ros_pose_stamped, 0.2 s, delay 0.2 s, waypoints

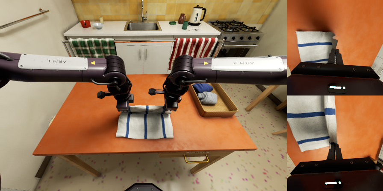R 509 -122 943, 30 0 -95, 95 -1 30, 3. L 508 91 943, 30 0 -95, 95 -1 30, 3. Base. Head 0 46. Camera 137 0 1410, 69 0 -72, 0 -100 0
right_pose: {position: {x: 0.5090, y: -0.1218, z: 0.9428}, orientation: {x: 0.701, y: 0.697, z: 0.106, w: 0.108}}
right_gripper: {position: 0.0025}
left_pose: {position: {x: 0.5085, y: 0.0905, z: 0.9425}, orientation: {x: 0.701, y: 0.697, z: 0.107, w: 0.106}}
left_gripper: {position: 0.0026}
base: {forward: 0.0000, left: 0.0000, turn_left: 0.000}
head: {pan: 0.000, tilt: 0.800}

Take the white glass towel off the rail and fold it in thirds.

right_pose: {position: {x: 0.4528, y: -0.1221, z: 0.9110}, orientation: {x: 0.686, y: 0.685, z: 0.171, w: 0.176}}
right_gripper: {position: 0.0044}
left_pose: {position: {x: 0.4532, y: 0.0918, z: 0.9110}, orientation: {x: 0.687, y: 0.684, z: 0.173, w: 0.172}}
left_gripper: {position: 0.0041}
base: {forward: 0.0008, left: 0.0000, turn_left: 0.000}
